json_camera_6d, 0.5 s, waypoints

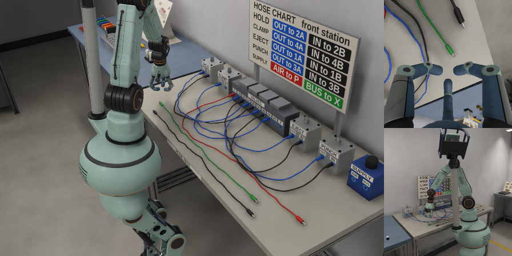R -144 -188 1941, 2 74 67, -81 -38 44, 24, tips 0 -20 133, 17 10 132, -17 10 132. Base. Camera 1004, -7 -83 -56
{"arm": {"position": [-0.144, -0.188, 1.941], "rotation": [-0.581, 0.552, -0.598, -0.814, -0.379, 0.440], "gripper": 0.024, "thumb": [0.000, -0.020, 0.133], "index": [0.017, 0.010, 0.132], "middle": [-0.017, 0.010, 0.132]}, "base": [0.000, 0.000, 0.000]}

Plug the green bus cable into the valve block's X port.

{"arm": {"position": [-0.151, -0.183, 1.934], "rotation": [-0.524, 0.560, -0.642, -0.851, -0.338, 0.401], "gripper": 0.024, "thumb": [0.000, -0.020, 0.132], "index": [0.017, 0.010, 0.132], "middle": [-0.017, 0.010, 0.132]}, "base": [0.000, 0.000, 0.000]}
